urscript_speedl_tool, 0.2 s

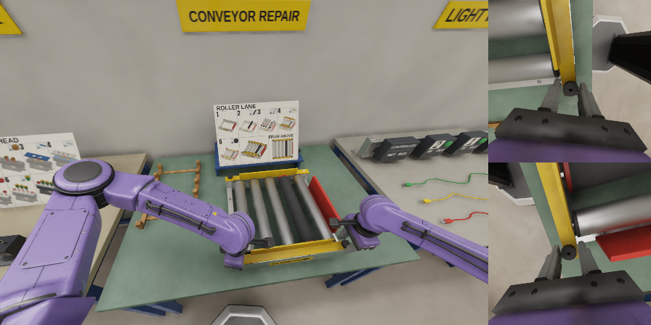R 355 595 217, 0 100 0, -8 0 100, 34. L -21 594 168, 0 100 0, -17 0 -99, 34. Base. Camera 688, 0 69 73, 100 0 0

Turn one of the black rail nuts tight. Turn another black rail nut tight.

speedl(in_tool([-0.003, 0.006, -0.004, -0.04, 0.02, -1.95]), a=5) # right
rq_move(162) # right
speedl(in_tool([0.000, 0.003, 0.001, 0.00, 0.00, -1.91]), a=5) # left
rq_move(162) # left
set_base([0.000, 0.000, 0.00])
